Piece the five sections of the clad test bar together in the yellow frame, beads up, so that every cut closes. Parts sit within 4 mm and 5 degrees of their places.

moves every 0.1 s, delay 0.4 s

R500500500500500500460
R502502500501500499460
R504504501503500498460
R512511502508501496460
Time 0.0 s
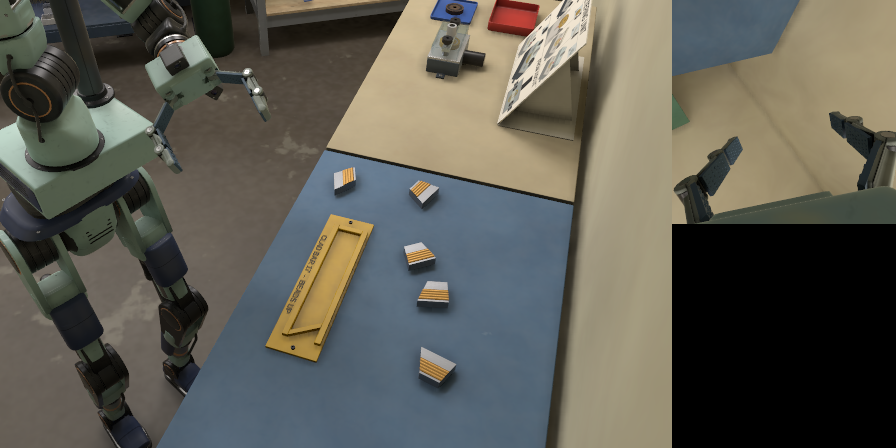C546 R464644432545521413586463536138e367570496

R522521503514502492460
R533532504520503488468
R539539506525504486500
R543542507528506485500
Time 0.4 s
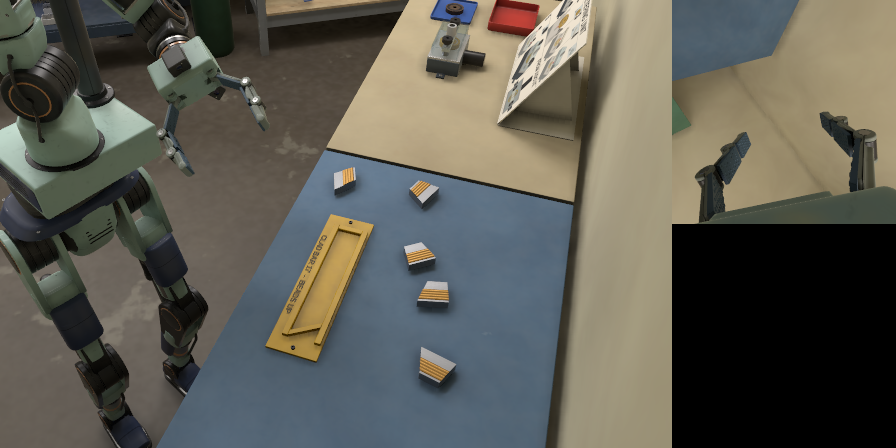C546 R466646433545524414585458533102e369570496

R544542507528508485500
R545543507529509485500
R544543507529509486500
R543542507529511487500
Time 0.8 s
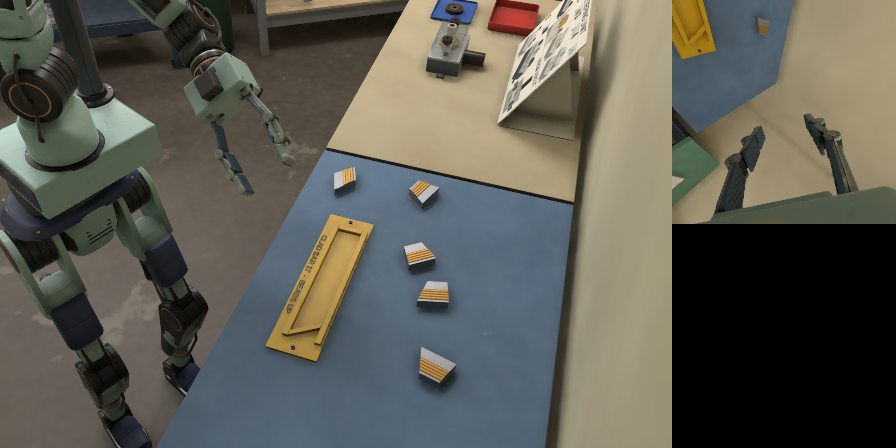C546 R482662435546544423575435508070e386571495

R544542507529512488500
R545542508529513489500
R544541507529514491500
R544541507529515492500
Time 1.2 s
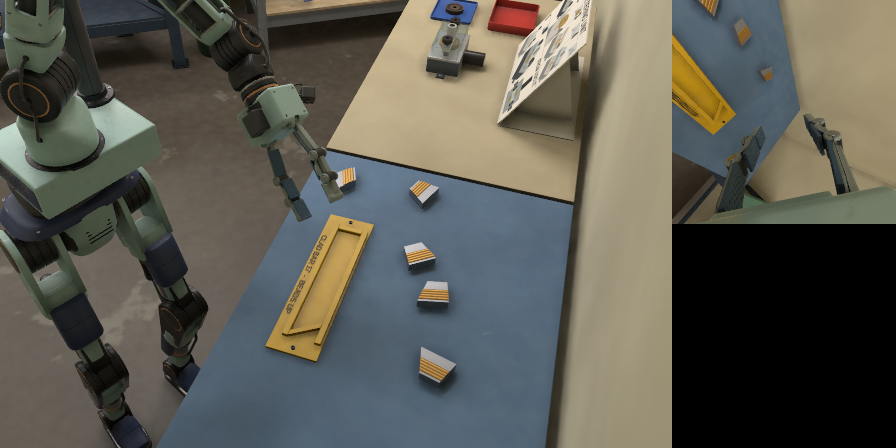C546 R501681438545564438558426466070e406576492

R545542506528516493500
R544541506528516494500
R544542507528517495500
R542541506527517497500
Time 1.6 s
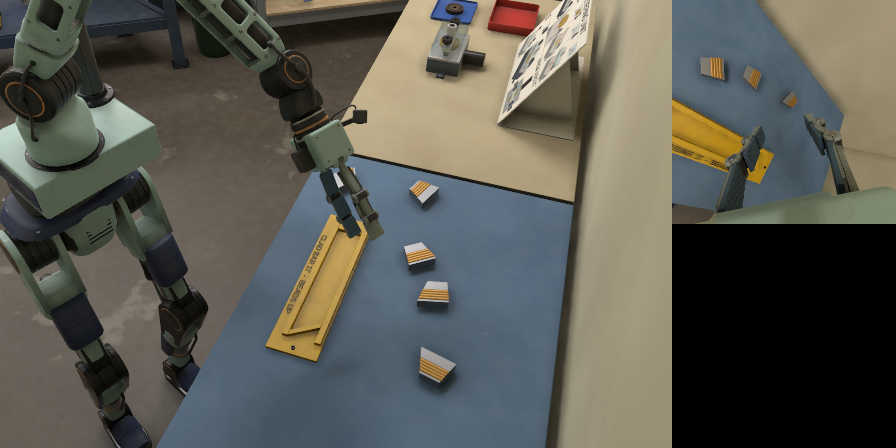C546 R521700441543581460536444426070e424587482

R539539506525516499500
R531533504520513499500
R520526503513509499500
R511516502507505499500
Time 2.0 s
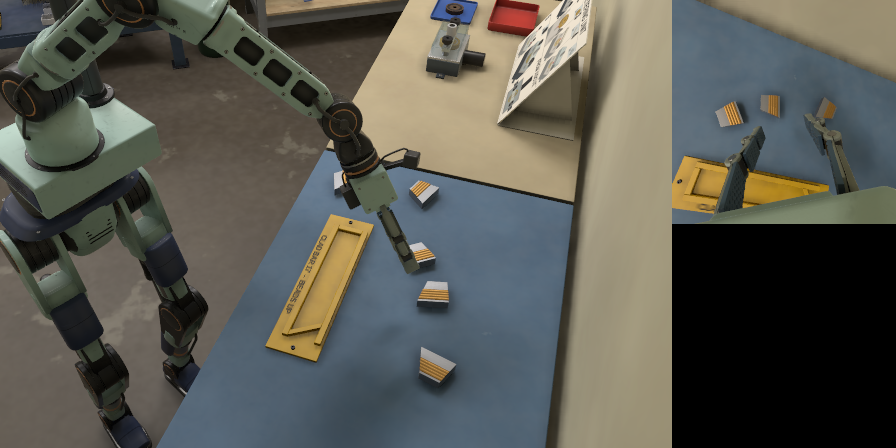C546 R540719445540590484510478403070e438607464

R505508501
R501502500501500499500
hold
R500500500
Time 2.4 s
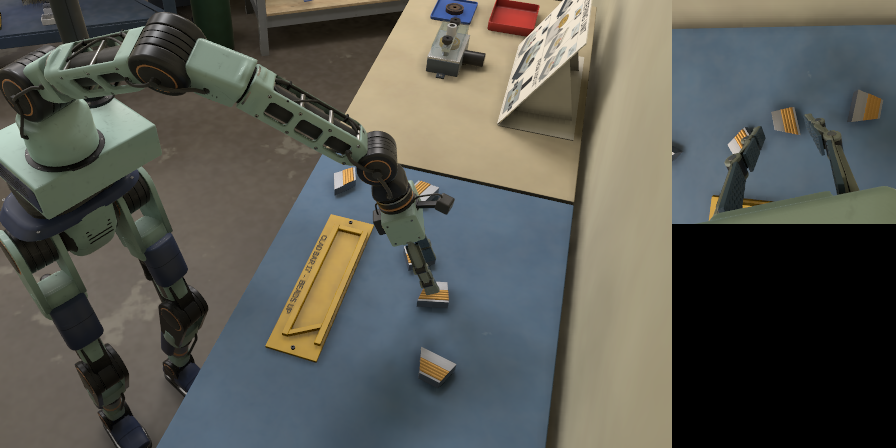C546 R549731446538592497495499400070e445624456

hold
hold
R500501500
R501505499
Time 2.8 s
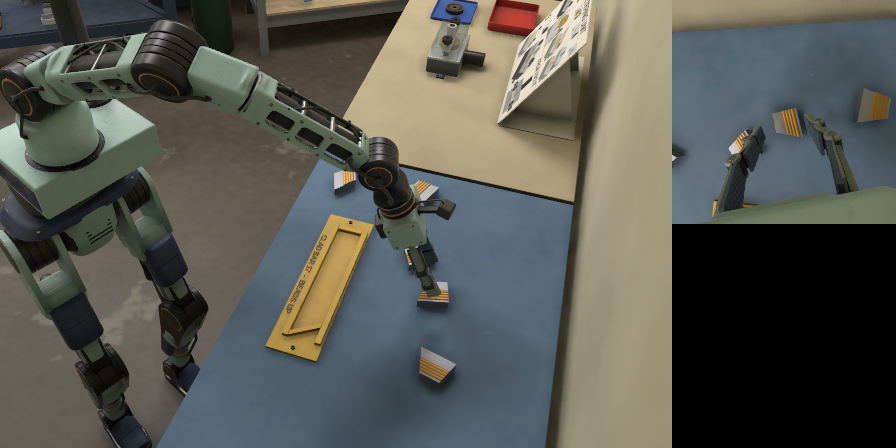C546 R550731446539592498495500400070e445625456

R503511498500501500500
R507519497
R509522497499501500500
R507518499
R504509500
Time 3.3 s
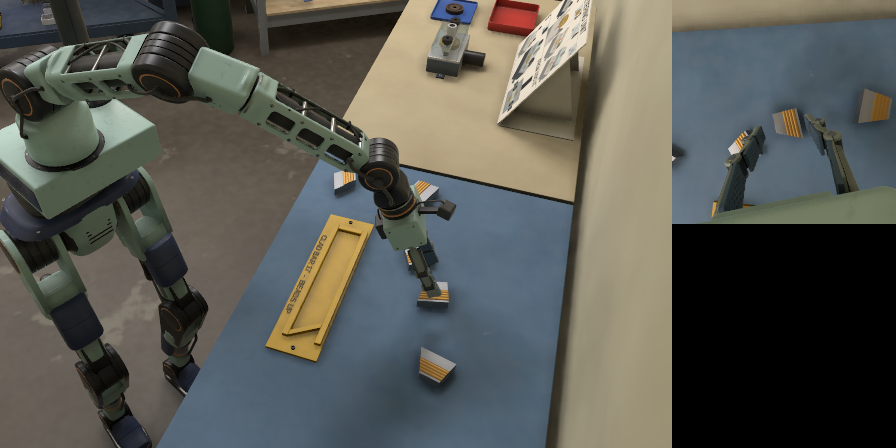C546 R550733446539592498495500400070e446627456

R501503499
hold
hold
R500499500500500500469
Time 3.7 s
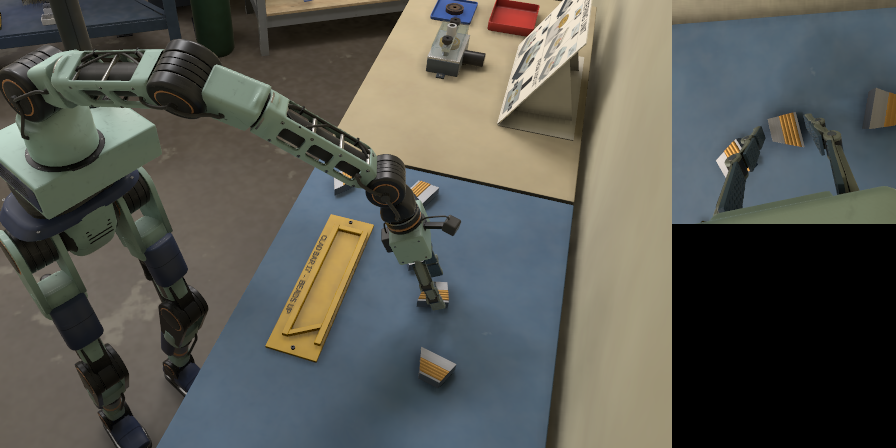C546 R553741445538592497493500400070e450633457

hold
R500500500
hold
hold
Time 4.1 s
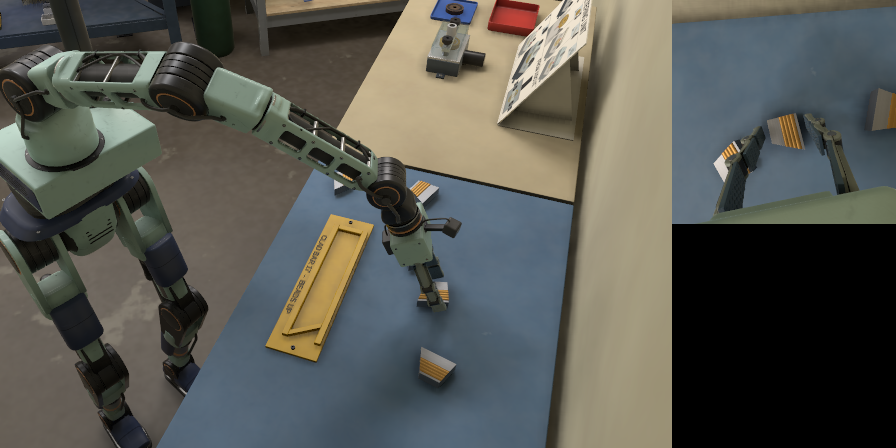C546 R553741445539592497493499400070e450634457

hold
hold
hold
R500498500
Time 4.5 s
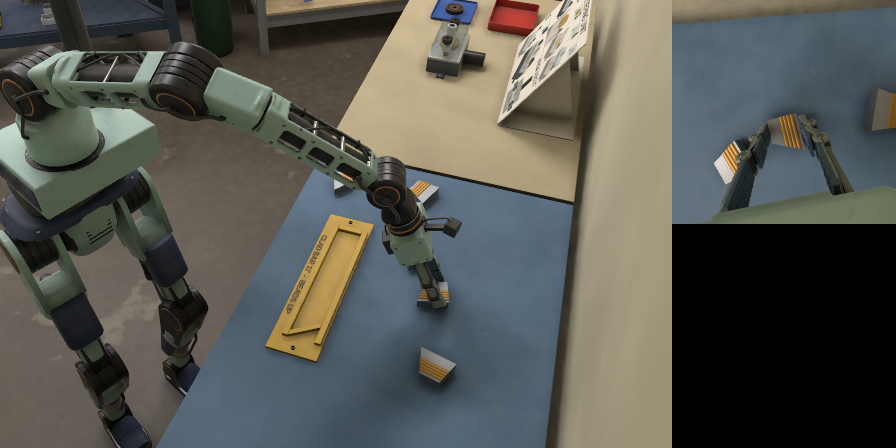C546 R553741445539592497493499400049e450634457

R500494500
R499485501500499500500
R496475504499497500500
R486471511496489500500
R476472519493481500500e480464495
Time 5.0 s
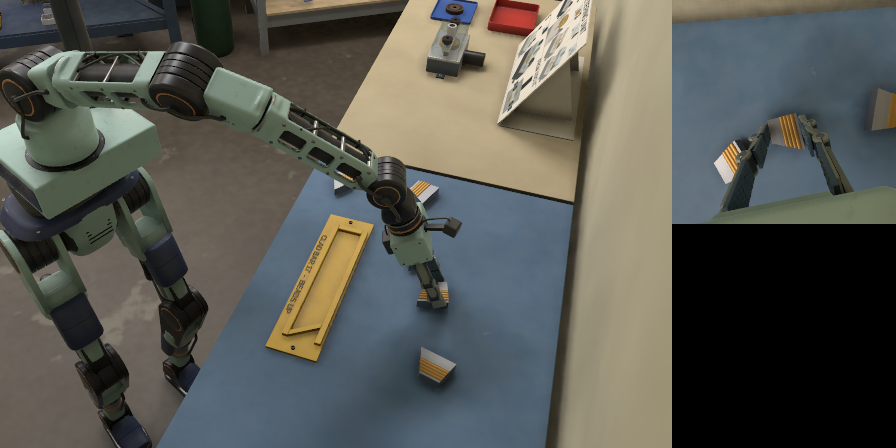C546 R553741445538592497493499400049e450633457

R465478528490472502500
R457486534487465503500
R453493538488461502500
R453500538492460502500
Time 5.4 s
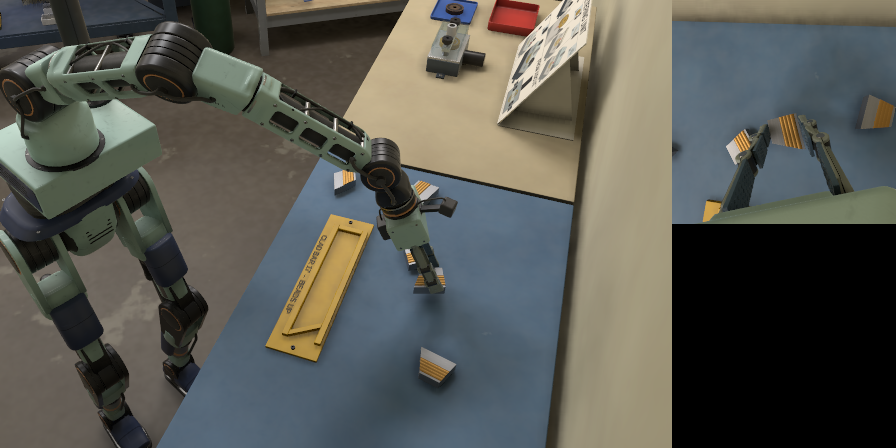C546 R547730450539592498510494401049e444621456

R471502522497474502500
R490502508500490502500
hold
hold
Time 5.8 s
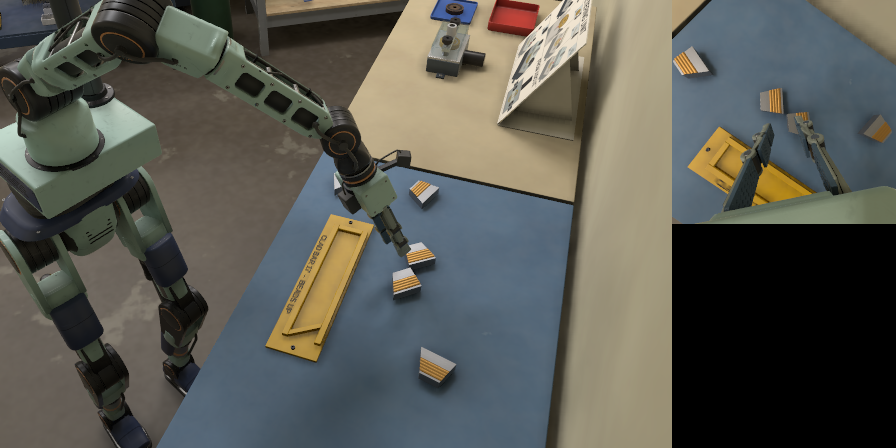C546 R528725465538593504561478423039e432607454

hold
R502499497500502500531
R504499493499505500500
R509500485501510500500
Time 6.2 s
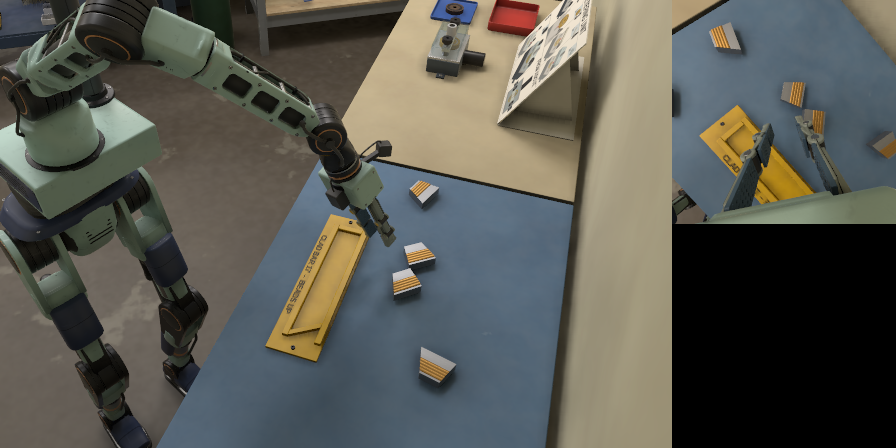C546 R525726467536593507568479429039e431607452

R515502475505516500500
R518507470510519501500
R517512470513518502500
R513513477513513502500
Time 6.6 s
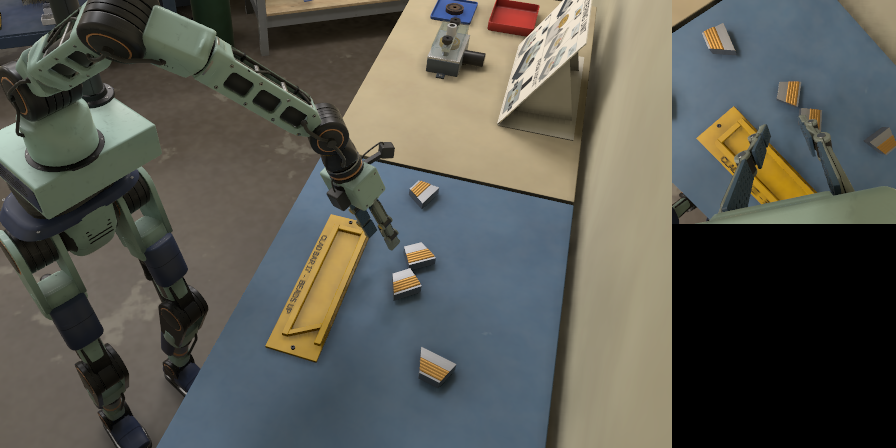C546 R527726464536593504562479424065e432607453

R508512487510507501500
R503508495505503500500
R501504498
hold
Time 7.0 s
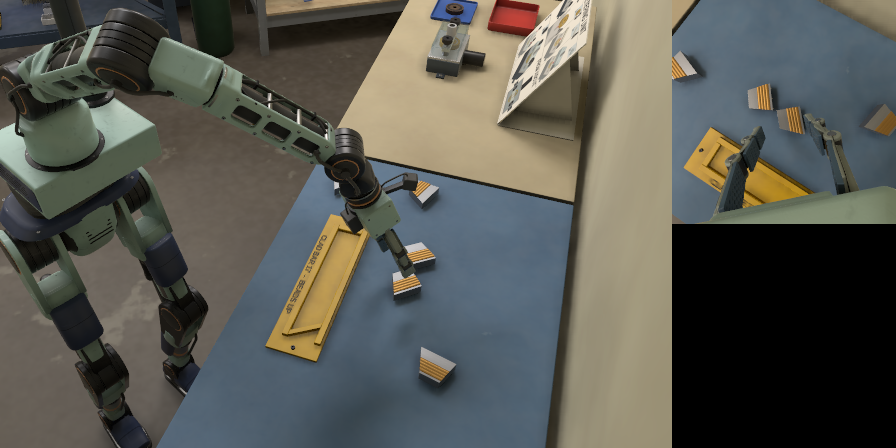C546 R534730452535593511541496409070e435619445

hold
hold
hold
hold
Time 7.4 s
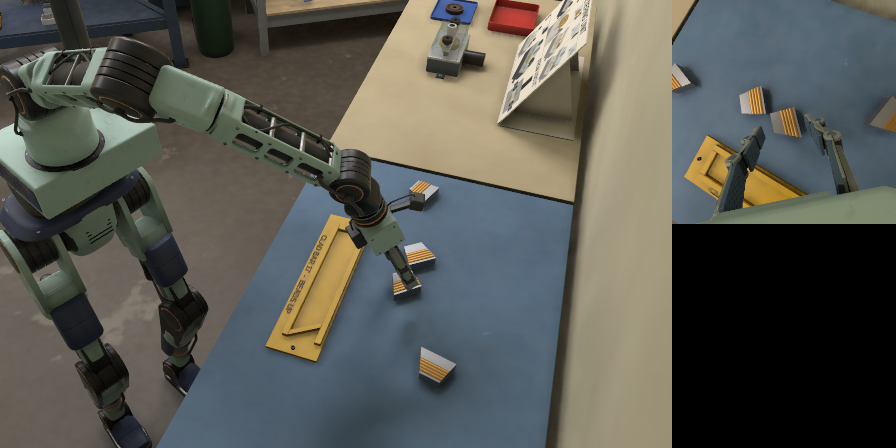C546 R535732451535593514538500408070e435623442

R502504501
R504510502
R507517503500501500500
R509520503
R507515502
R503509501
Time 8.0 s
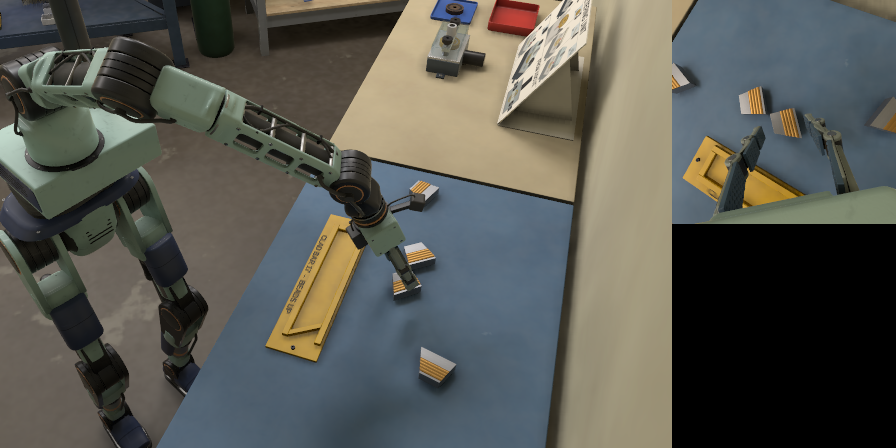C546 R536734451535593514538500408070e436624442

hold
hold
hold
R500500500500500500469
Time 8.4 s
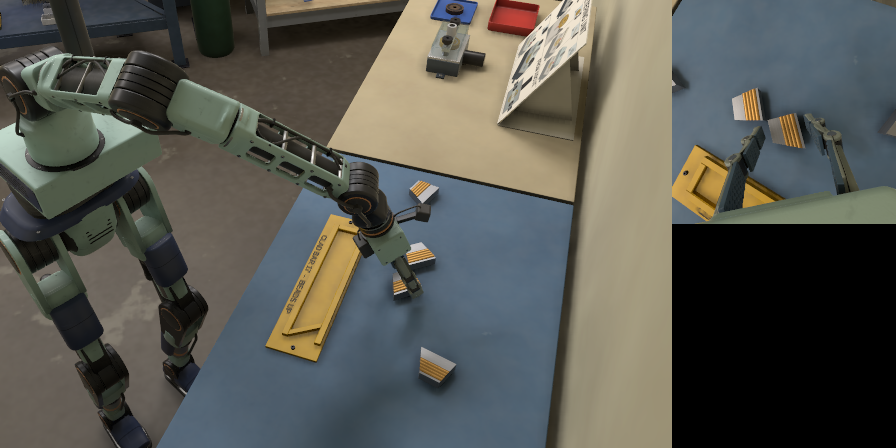C546 R539741452535593514538500407070e440629443

hold
hold
hold
hold
hold
